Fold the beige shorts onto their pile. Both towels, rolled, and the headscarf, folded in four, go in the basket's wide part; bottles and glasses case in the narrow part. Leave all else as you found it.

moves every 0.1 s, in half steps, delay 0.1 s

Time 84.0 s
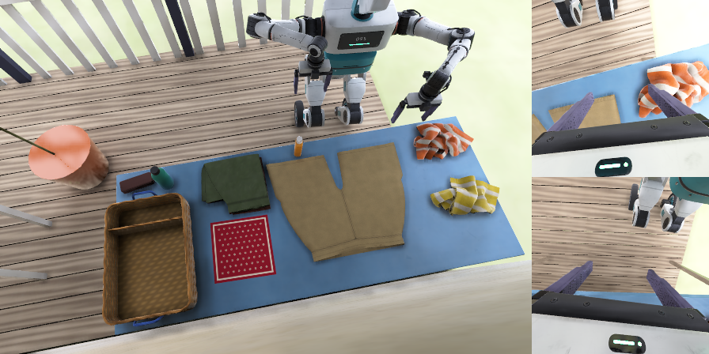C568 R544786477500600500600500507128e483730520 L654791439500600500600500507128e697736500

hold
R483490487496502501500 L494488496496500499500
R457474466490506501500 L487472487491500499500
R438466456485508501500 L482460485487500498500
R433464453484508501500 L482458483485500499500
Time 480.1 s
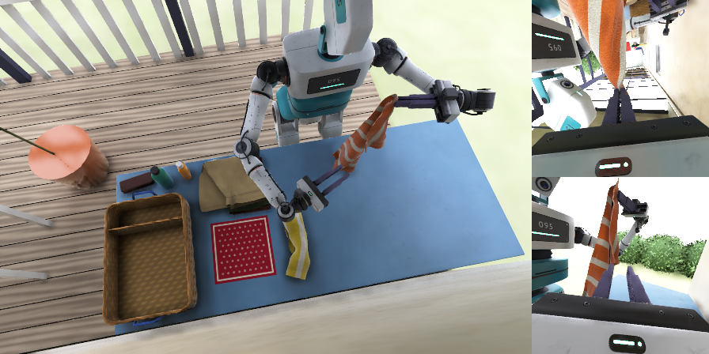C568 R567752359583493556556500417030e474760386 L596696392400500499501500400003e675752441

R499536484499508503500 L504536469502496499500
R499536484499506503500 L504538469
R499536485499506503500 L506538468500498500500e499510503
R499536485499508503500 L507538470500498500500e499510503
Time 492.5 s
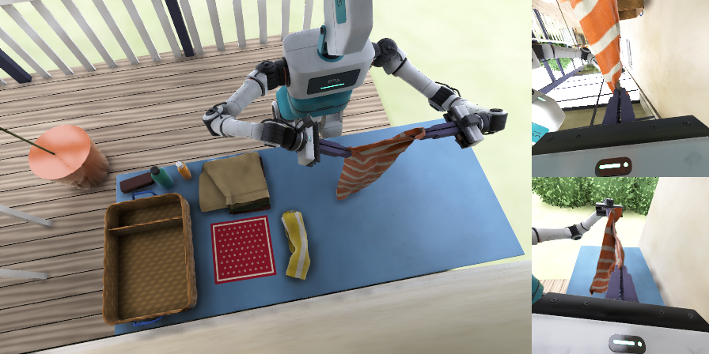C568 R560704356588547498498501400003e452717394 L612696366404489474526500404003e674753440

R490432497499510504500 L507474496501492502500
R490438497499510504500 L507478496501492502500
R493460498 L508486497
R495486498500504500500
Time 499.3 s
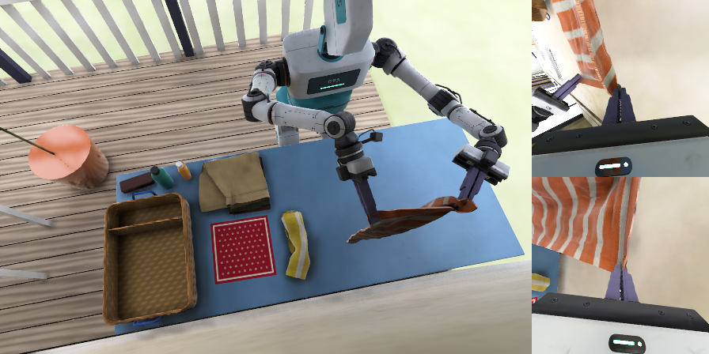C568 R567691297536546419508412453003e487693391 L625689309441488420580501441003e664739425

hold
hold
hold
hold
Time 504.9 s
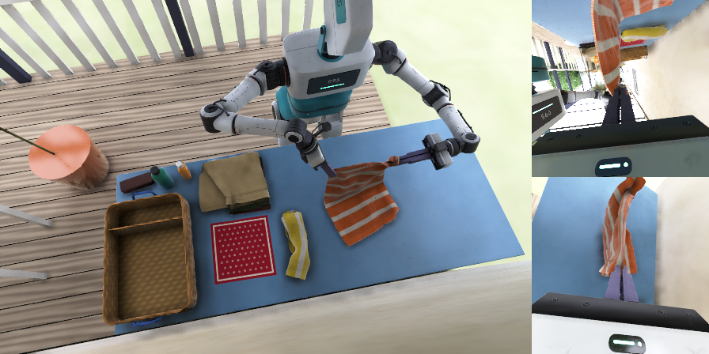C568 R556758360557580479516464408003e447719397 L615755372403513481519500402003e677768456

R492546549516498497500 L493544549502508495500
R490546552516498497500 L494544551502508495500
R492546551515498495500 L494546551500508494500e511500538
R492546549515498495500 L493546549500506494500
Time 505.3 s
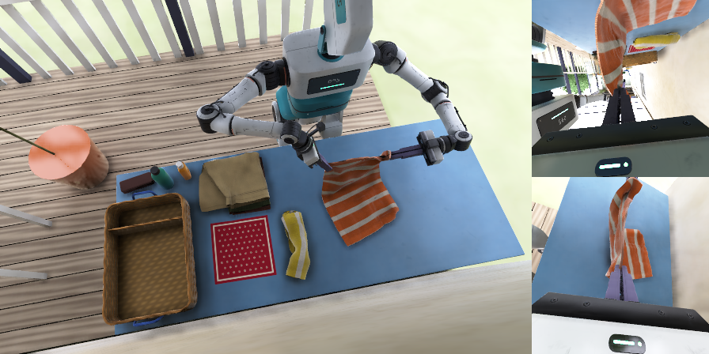C568 R554767370560579488516474405003e443724400 L614765382403517486514500401003e679770465

R492546549516498497500 L493544549502506493500
R490546550516498497500 L495544548502506493500
R490546550516498497500 L495546548500508494500
R492544551515496495500 L493544549501508496500
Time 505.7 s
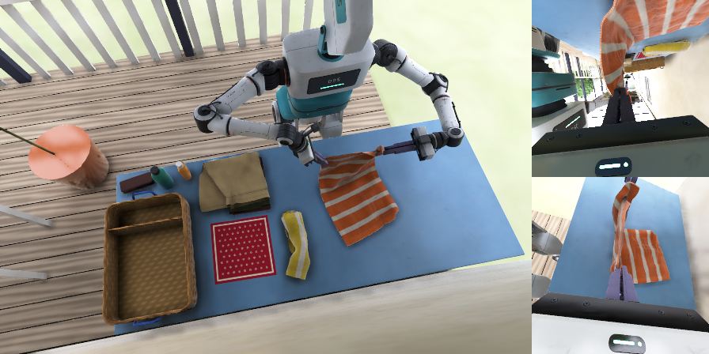C568 R553776380562579497516484403003e439728403 L612774392403521489511499401003e680770473

R492544549515496495500e485516518 L493544549502506495500
R490544550516498497500e481516519 L494544551502506493500
R490542552516498497500e483516518 L496546550502506493500
R492544551515498495500 L495546548500508494500
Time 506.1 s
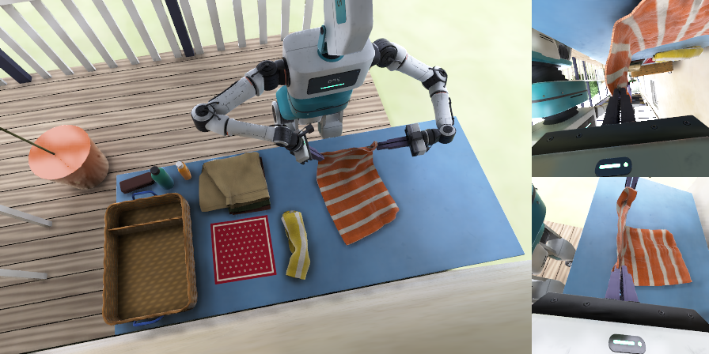C568 R551785390564576506517493402003e435732407 L610783402403525493507500400003e682769482

R493542547515498495500 L495542546500508494500e507486527
R493524530 L498526530
R496508514
hold
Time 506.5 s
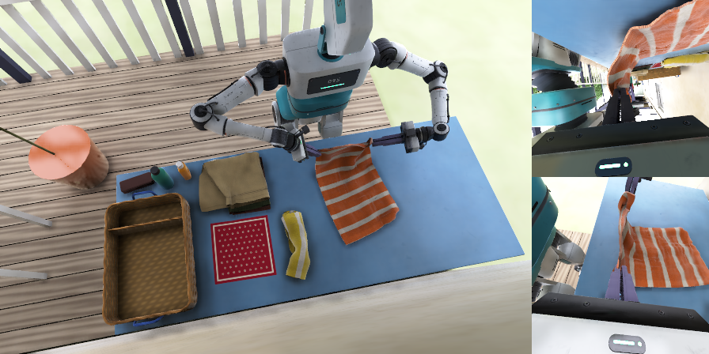C568 R550791397566574511517499402003e433734409 L609788408404527496504500400003e683767486

hold
hold
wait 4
R496512512508504499500 L497512516508496497500
R491522524513508500500 L493524530513490494500
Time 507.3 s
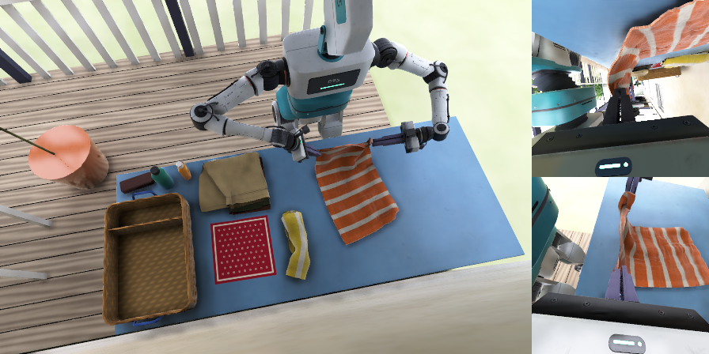C568 R550792397566574512516501401003e433735409 L608789409404528495506502400003e683766487

R491524529515510499500 L491528537514488493500
R491524529515510499500 L493526536514490493500
R492524526515510499500 L493526534514490493500
R492524526513510500500 L491526535514488493500
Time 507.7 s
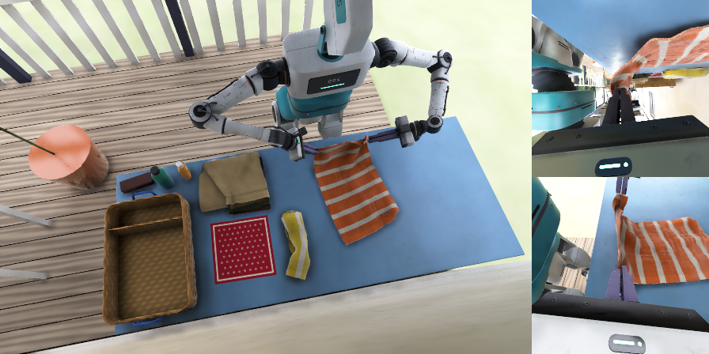C568 R548797403567573514508511401003e431737412 L606795416406533490515511402003e686757495

R491524529513510500500 L491528537515488495500
R491524529515512499500 L493528536515490495500
R492524526515512499500 L493526534514490493500
R492524526515510499500 L493524534514488493500
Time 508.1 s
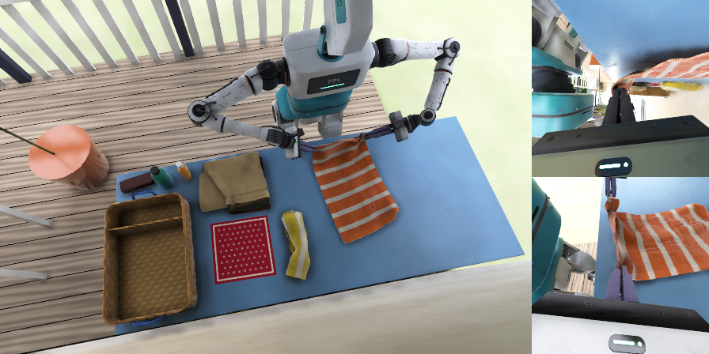C568 R547802408568571515500521402003e429738415 L604801424409538485524521405003e688743498

R493518517517512501500 L494522525520486497500
R494514506522516501500 L497518516525484500500
R496512501522516503500 L498514511526482502500
R496512501522516503500 L497514510528482501500
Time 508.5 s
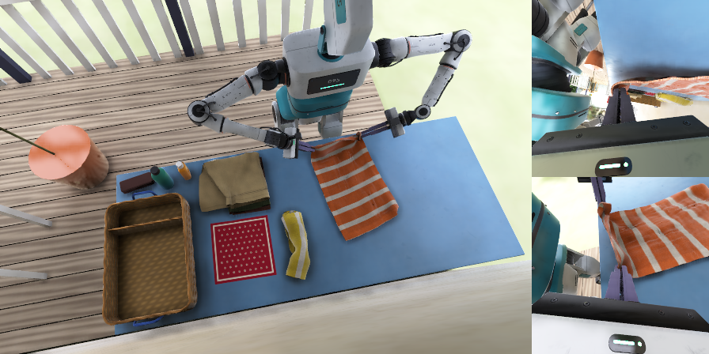C568 R546806410569570518490534406003e429740416 L603804427411541481535535413003e689731494

R496512501522518501500 L497514510528482501500e497490499
R496512501522518501500 L498514511528482501500e498492501
R496510501522516501500 L497514510528482501500e499494503
R496510501522518501500 L499516509528482503500
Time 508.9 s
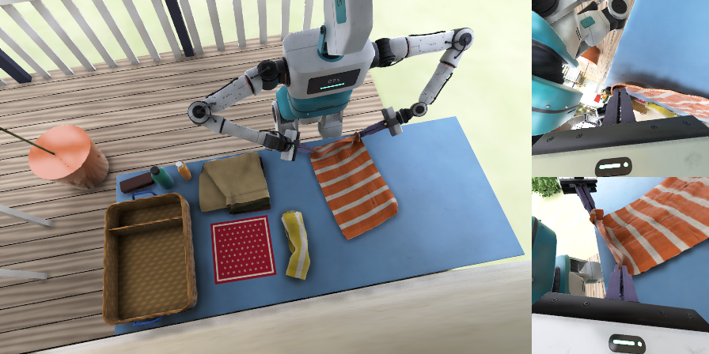C568 R545808410571568520479548415003e429740416 L601807429413544478545552428003e689729495

R498512494524520502500 L501514502527482504500
R500512487527520504500 L501514496527484504500
R501512483528520503500 L503514490527484504500
R501510483528520503500 L503514490526482502500
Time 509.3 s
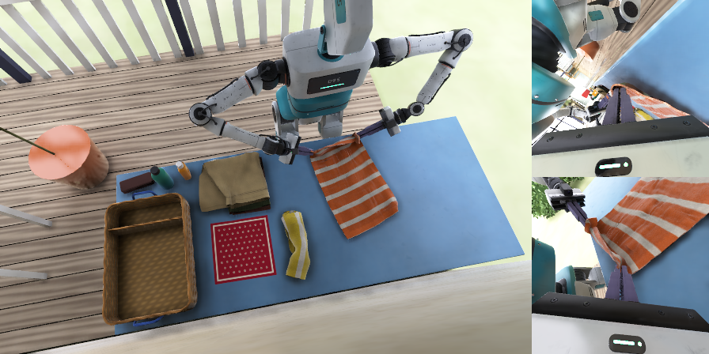C568 R546811407572565523466562429003e430742415 L601809428415546475551566445003e689732495

R501510483527522504500 L503514490526482502500
R501510483527522504500 L502514489528482503500
R501512483527522504500 L504514488528482503500
R499510484524520502500e508498491 L503514490524484502500
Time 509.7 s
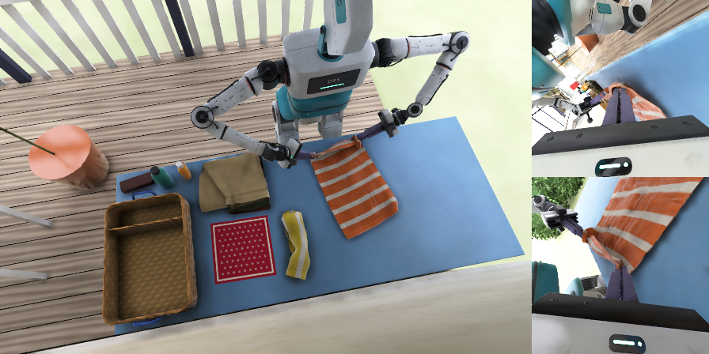C568 R547813404574563525455573449003e431743413 L601812425417549474555576466003e689737497

R498506488515514501500e502494495 L504510494515490501500
Re499500503
hold
hold
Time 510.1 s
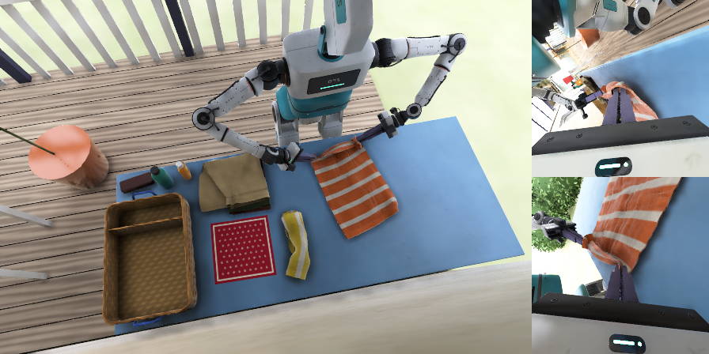C568 R547814403575561525452576457003e432743412 L601813424417549473556579473003e689739498

hold
R497502492511508502500 L505504496513492502500
R499502485523516505500 L508504491525484506500
R501502483525520506500 L509506489528482507500
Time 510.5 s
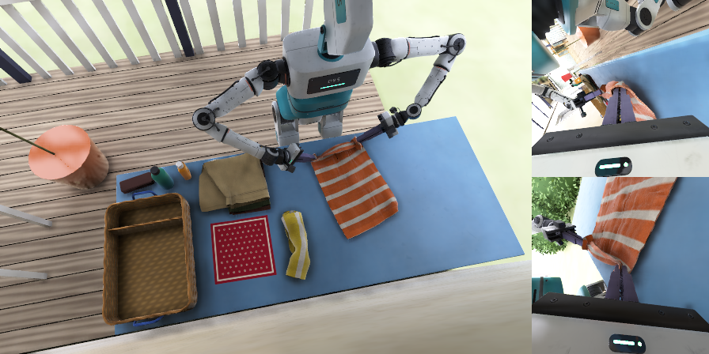C568 R547814402575561526449579465003e433743411 L601813423418549472555582483003e688741498

R501502483525520506500 L508506487528482507500
R500504481525520506500 L508506487528482507500
R500504481525520506500 L510506486528482507500
R499502484525520506500 L511506488529482509500
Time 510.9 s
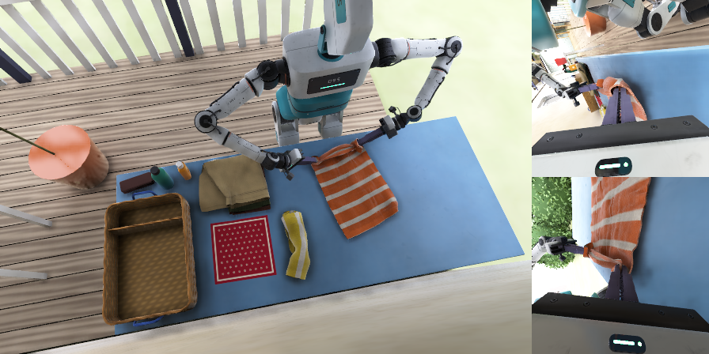C568 R548814398576559528442581488003e435744408 L602814420418549471549587507003e688746499

R499502484525518506500 L509506489529482509500
R500504481525518506500 L511506488528482507500
R500504481523520507500 L511506488527484505500
R496502489515514506500 L509504495518490502500
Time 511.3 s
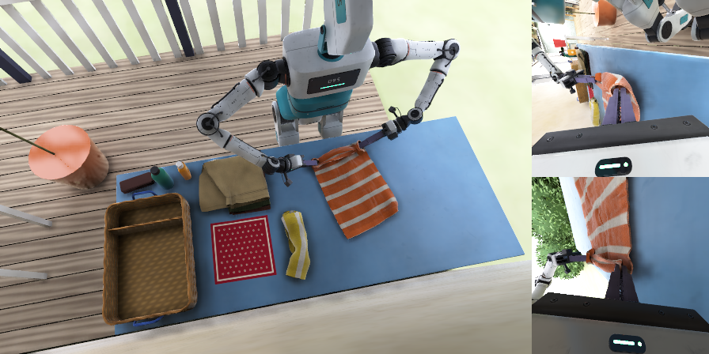C568 R549815396577557529439578511003e437745406 L603814417418549470541586530003e687749498

hold
L506504504502498499500
L505504502
hold
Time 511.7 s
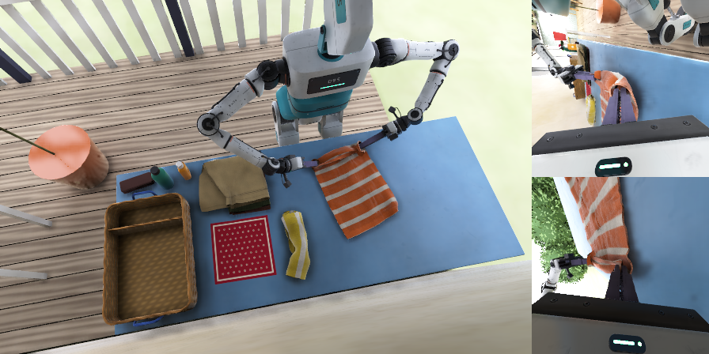C568 R549815395577557529438577513003e437745406 L603814417418549470539586533003e687749498

L508502504501502497510
L508504504
hold
hold
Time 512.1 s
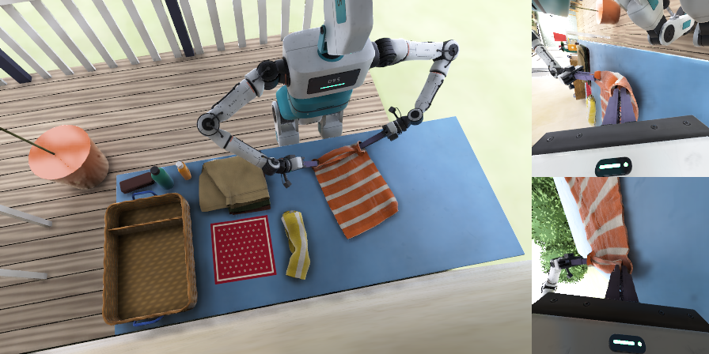C568 R549815395577557529438577513003e437745406 L603814417418549470540586532011e687749498

hold
R500500500 L501500502502500499497
hold
hold
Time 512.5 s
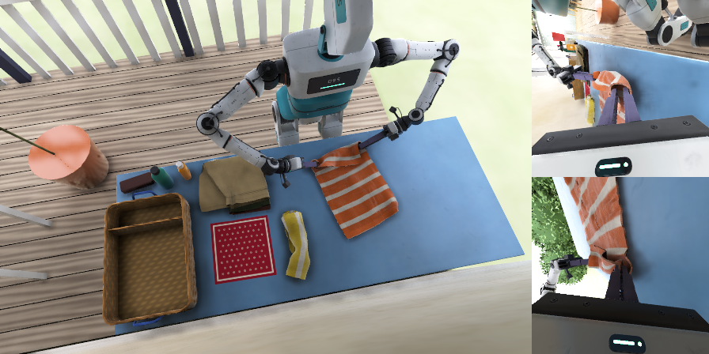C568 R549815394577557528438577514003e436744407 L604815417419550471540585533010e687748498

R501500502
hold
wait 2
L515494506495502498503
L531486511490506497500
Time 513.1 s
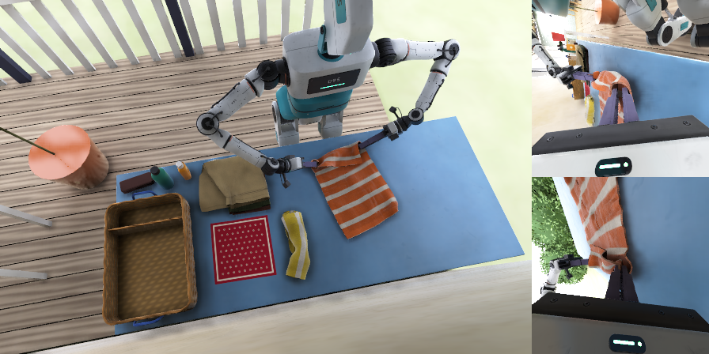C568 R549815395577557528438577514003e436744407 L604814417418550471541585533010e688746498

L537484515488508496500
L536486513488508496500
L536486511488508496500
L534484512486508496500e499444490
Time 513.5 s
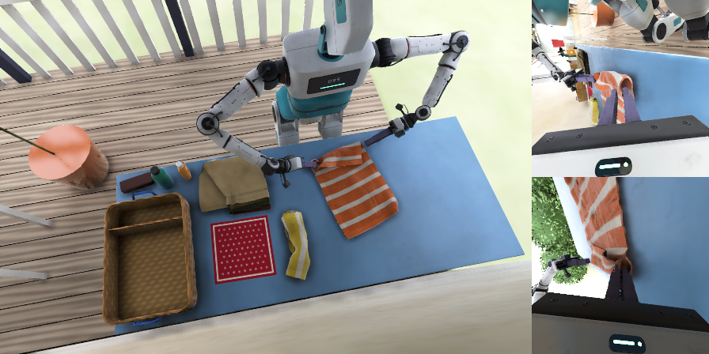C568 R549815395577557528438577514003e436744407 L612811420419550471545586523013e689730494

L522488509478512493500e497474510
L509496508471516491500e498496511
L500498506471520489500
L500500506471520489500
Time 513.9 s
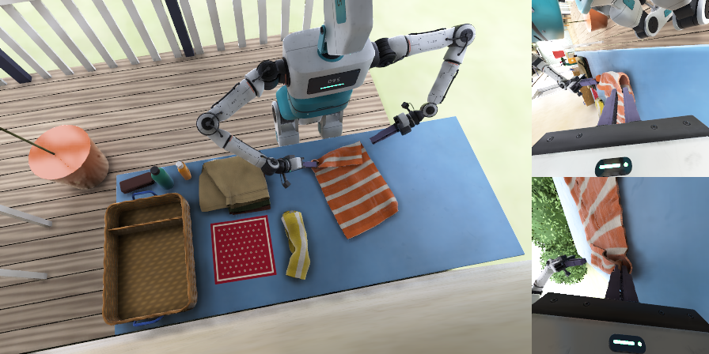C568 R549815395577557528438577514003e436745407 L616809422419550470551586503013e689726496

L500498506469518489500
L501498508469518489500
L501500508471518489500
L500500506471520489500
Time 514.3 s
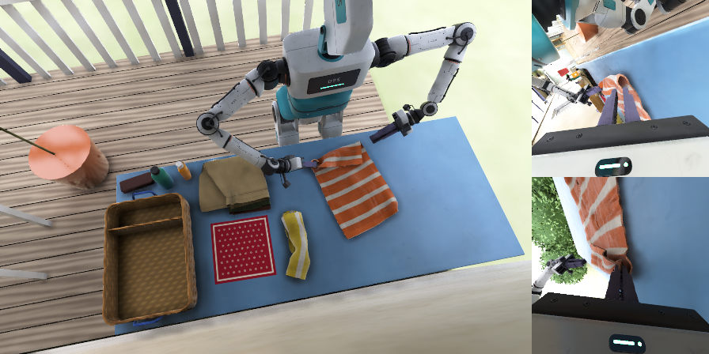C568 R549815395577557528438577514003e436745407 L616809423419550470557578475013e689725496

L500498506471520489500
L502498506471518489500
L502498506469518489500
L500500506469518489500
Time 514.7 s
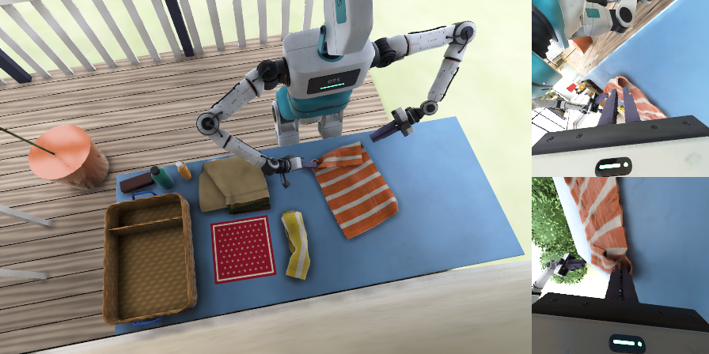C568 R549815395577557528438577514003e436745407 L616809425419550470558565451013e688724497

L500500506471518489500
L502498506471518489500
L503498508471518489500
L500498506469518489500
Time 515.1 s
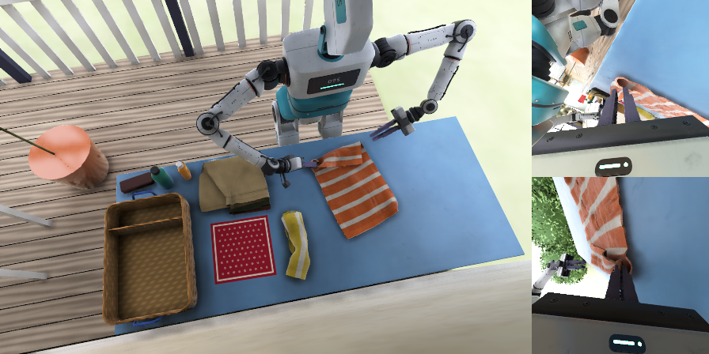C568 R549815395577557528438577514003e436745407 L617808426419550470554546430013e688723498

L500498506469520489500
L500500506471520489500
L502500506471518489500
L500498506471518489500
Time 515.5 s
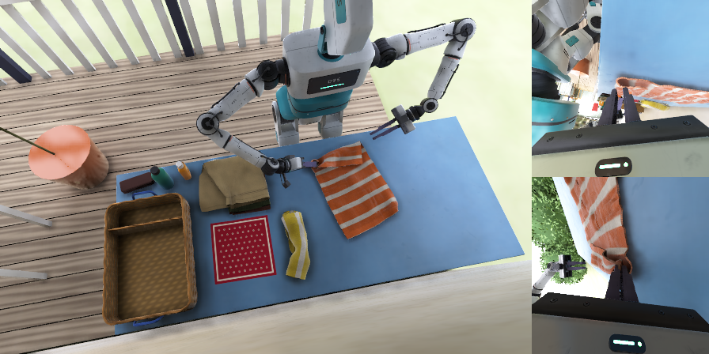C568 R549815395577557528438577514003e436745407 L617808427419550471546523414013e688722499

L500498506469518489500
L500500506471518491500
L501498504484510495500
hold
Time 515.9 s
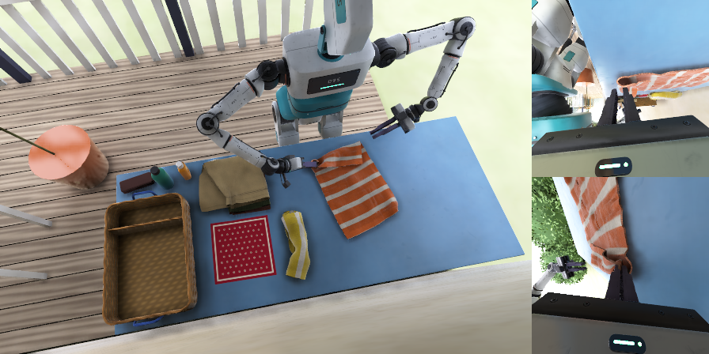C568 R549815395577557528438577514003e436745407 L617808429419550470535501406013e687722500

L500500500500500500500
hold
L499500498500500500540
L491500486500504500540
L480500473500508500540
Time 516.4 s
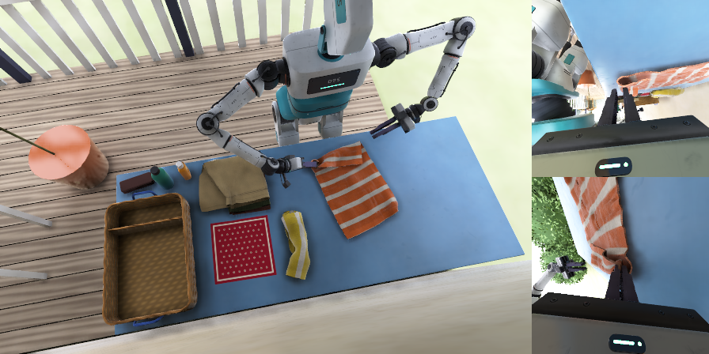C568 R549815395577557528438577514003e436745407 L617808428419550471534500406013e688723500

L474500467500510500540
L476500466500510500540
L478500467500508500540
L476500468500508500540
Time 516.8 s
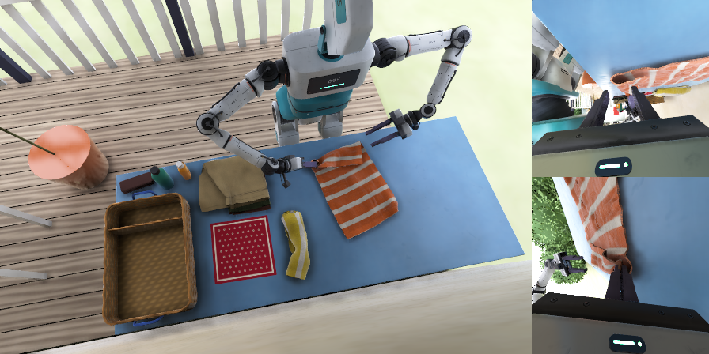C568 R549815395577557528438577514003e436745407 L611808421416550477527500404072e689736496

L476500466499508498540
L476500466499508498527
L476500466500508500500
L476502468500508500500
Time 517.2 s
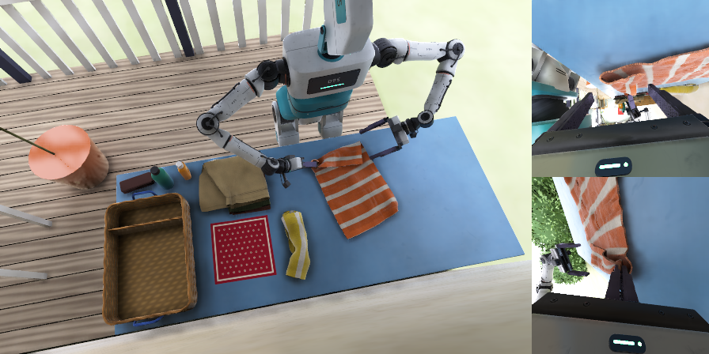C568 R549815395577557528438577514003e436744407 L606808414415550482520500402128e688750491

L476514479
L476524491
L477530495500500500500
L475532496
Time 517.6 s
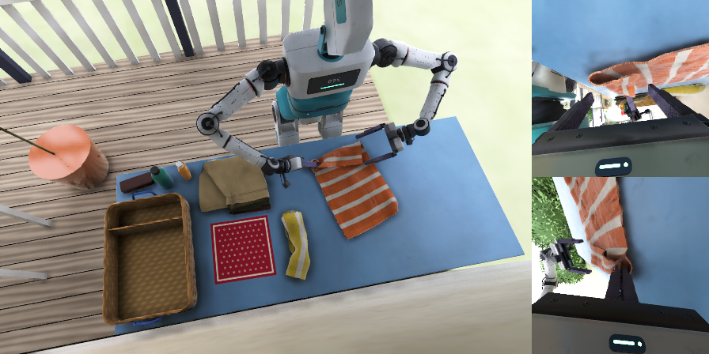C568 R549815395577557528438577514003e436745407 L601811410415550485518500402128e686758486

L475530496
L477528495
L486518496
hold
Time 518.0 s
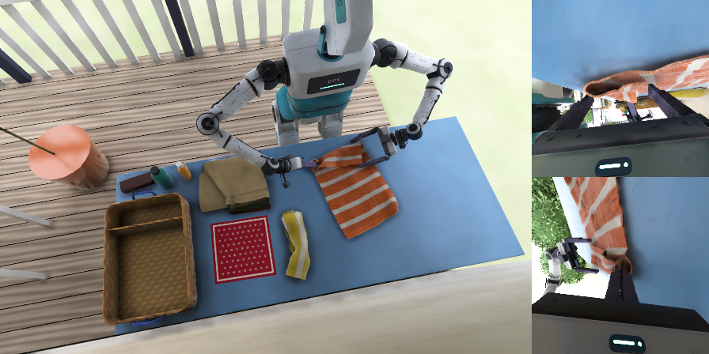C568 R549815395577557528438577514003e436745407 L595818409415550485517501402128e684764484

hold
hold
L499500515500498500468
L496500527500496500500
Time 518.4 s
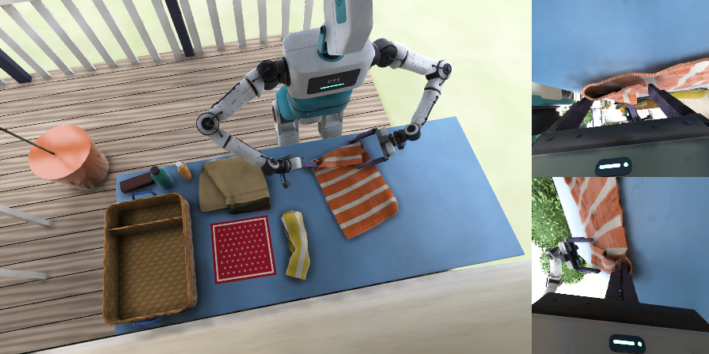C568 R549815395577557528438577514003e436745407 L595818410415550485518500402128e685763485

L496498520
hold
hold
hold
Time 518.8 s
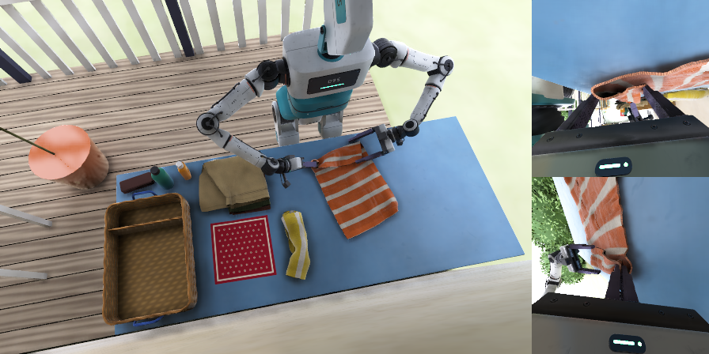C568 R549815395577557528438577514003e436745407 L595818413415550483519500402096e685761487

hold
hold
L499500515500494500468
L500500530500490500500
L500500523500492500500
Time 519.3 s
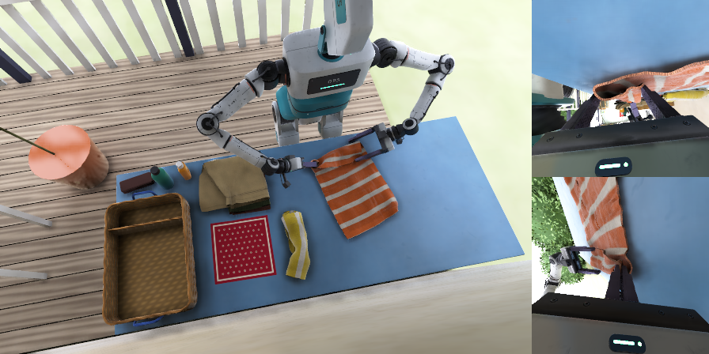C568 R549815395577557528438577514003e436745407 L595818416416550480523500403096e686757490

hold
hold
hold
hold
hold
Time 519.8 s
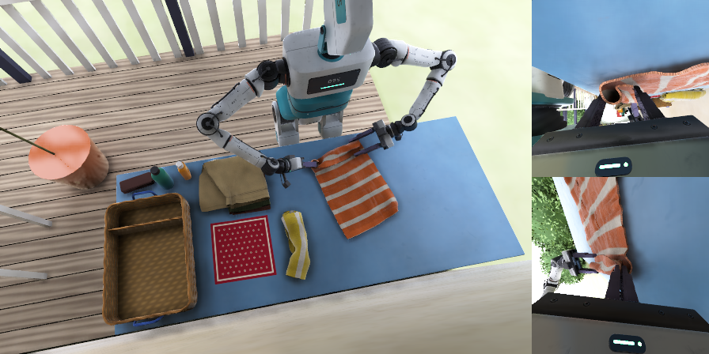C568 R549815395577557528438577514003e436745407 L595818417416550479524500403064e687756491

L502500512500492500474
L501500523500486500500
L500500519500490500500
hold
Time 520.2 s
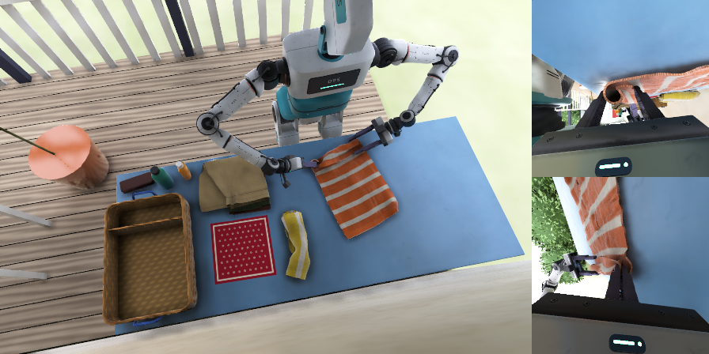C568 R549815395577557528438577514003e436745407 L595818420418550473531500405064e687751494

hold
hold
hold
hold
L503500508500496500481
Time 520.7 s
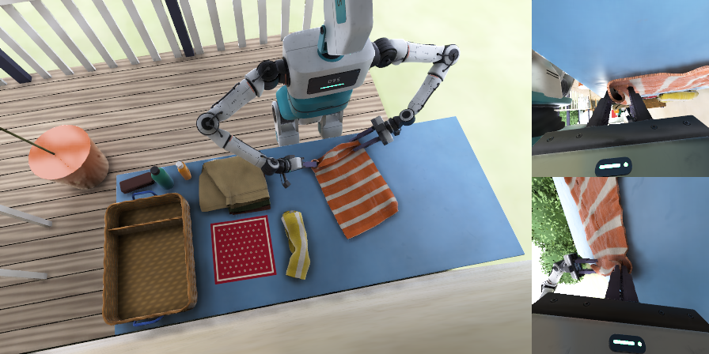C568 R549815395577557528438577514003e436745407 L595818420418550474531500405038e688751494

L503500514500492500500
L502502512
hold
hold
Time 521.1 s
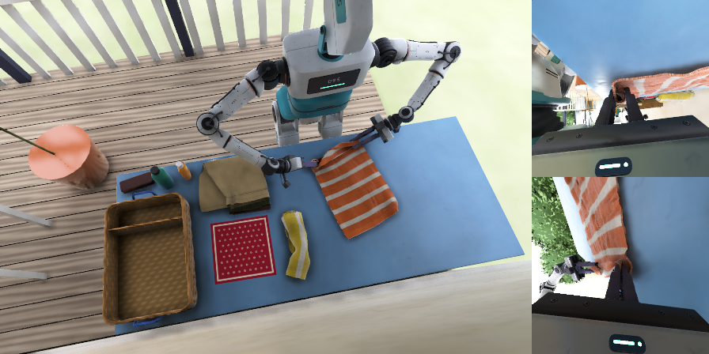C568 R549815395577557528438577514003e436745407 L595818422419550470534500406021e688748496

hold
hold
L501500504500500500490
L502500506500500500490
L501500504500500500490
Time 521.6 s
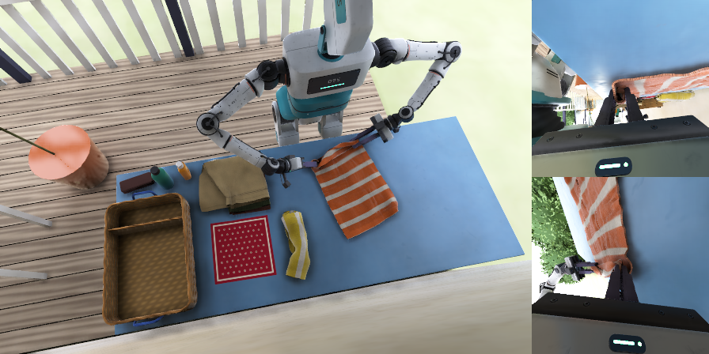C568 R549815395577557528438577514003e436745407 L595818422419550470534500406020e688747496

hold
hold
hold
L503500501500500500492
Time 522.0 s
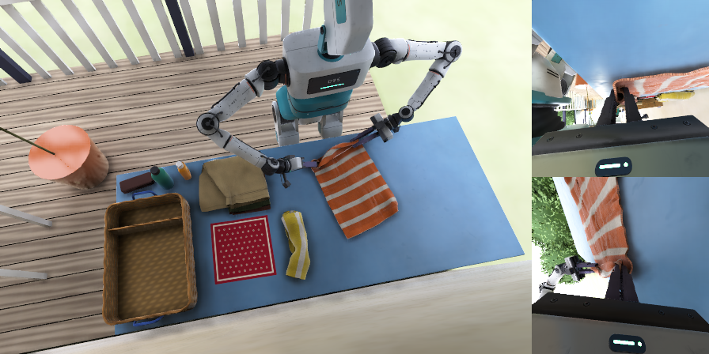C568 R549815395577557528438577514003e436745407 L595818422418550470534500406016e688747496

hold
L502502499501500497497
hold
L500502500500500500500
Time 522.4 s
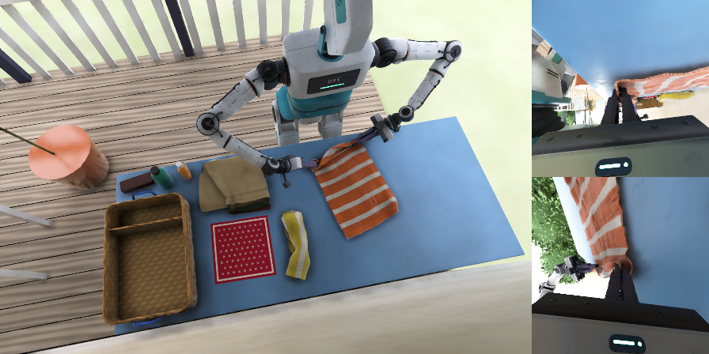C568 R549815395577557528438577514003e436745407 L595818422419550470534500406007e688747496

hold
hold
hold
R499500498500500500510
hold
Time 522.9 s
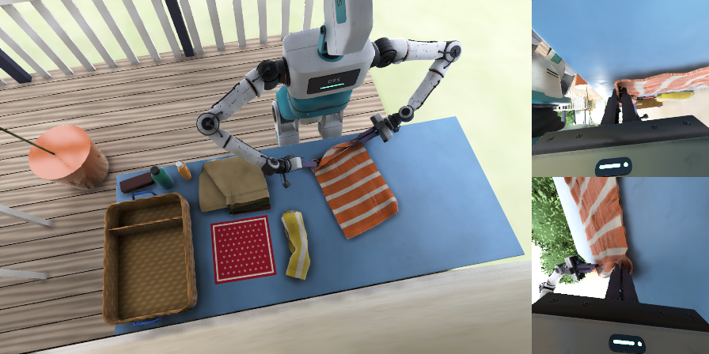C568 R549815395577557528438577513003e436745407 L595818422419550470534500406007e688747496

R500500500
hold
hold
hold
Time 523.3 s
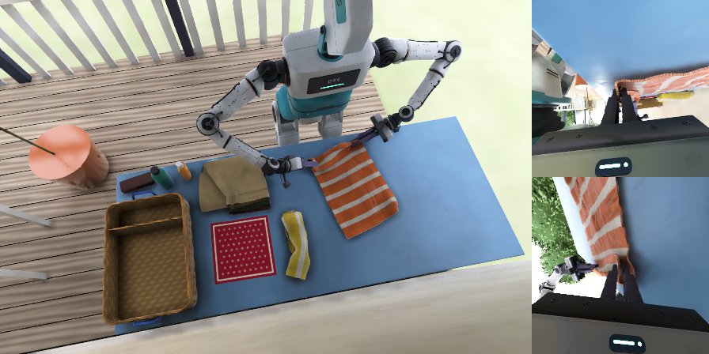C568 R549815395577557528438577514013e436745407 L595818422419550470534500406007e688747496

hold
hold
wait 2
R484492495495496498500
R469484489492494494500
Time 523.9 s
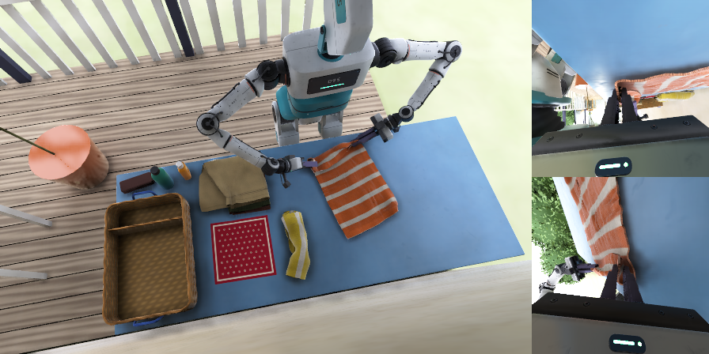C568 R548814394577557528438578512013e435744408 L595818422418550470534500406007e688747496

R464480489489492493500
R464480489489490493500
R464480489489492493500
R467484490489492491500
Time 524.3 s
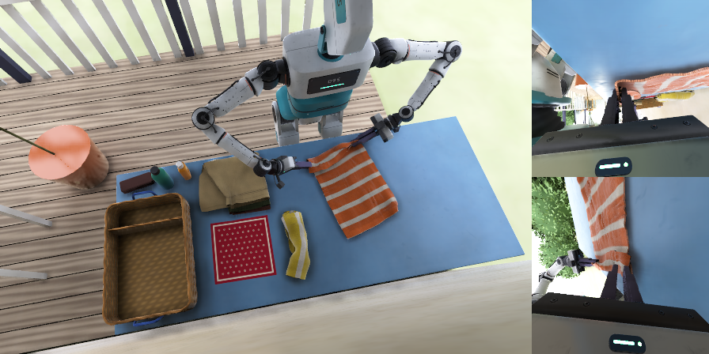C568 R540810392578555528442582501013e431743413 L595818422419550470534500406007e688747496

R481488494482486491500
R492496496476482491500
R499498498473482490500
R500498500473482488500
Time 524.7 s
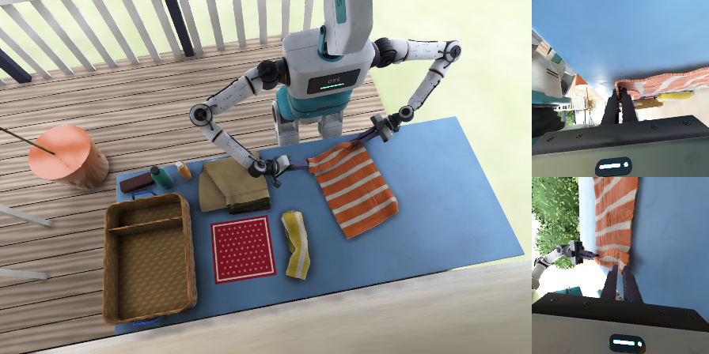C568 R537808391579554528449584481013e430743415 L595818422419550470534500406007e688747496

R500498500473482488500
R500498500473482488500
R500498500473482490500
R500496500473482490500
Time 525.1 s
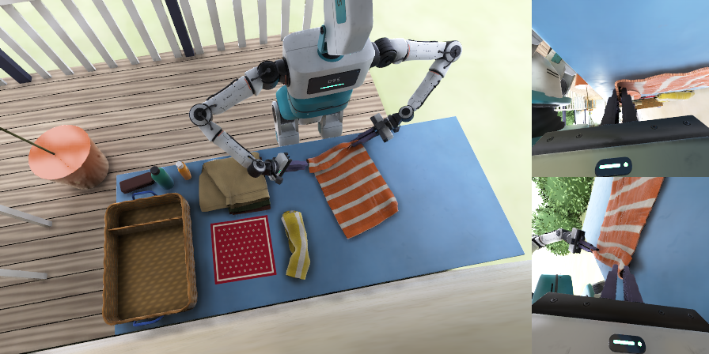C568 R537808391580553528461581457013e429743416 L595818422419550470534500406007e688747496

R498496501473482488500
R498498501473482488500
R499498498471482491500
R499498498471482491500e501496497
